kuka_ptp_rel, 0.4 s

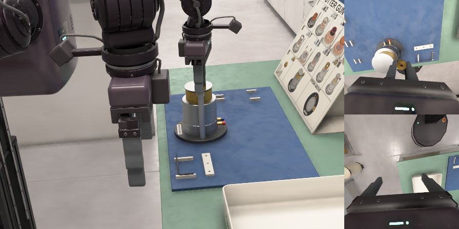R joints 15 136 -16 115 -72 41 109, 336 -466 314, 0 0 -100, 0 100 0, 110. L joints 128 23 -129 117 -55 21 -11, 415 94 167, 0 0 -100, -16 -99 0, 25. Torso joints 787. Base. Camera 426 -1080 672, -6 89 -44, 100 4 -7

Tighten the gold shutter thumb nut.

R: PTP_REL {A1 0.08, A2 0.07, A3 0.02, A4 0.01, A5 -0.07, A6 0.09, A7 -0.04}
L: PTP_REL {A1 0.36, A2 -0.18, A3 -0.24, A4 0.16, A5 0.32, A6 0.08, A7 -47.16}
L: GRIP(0.0)
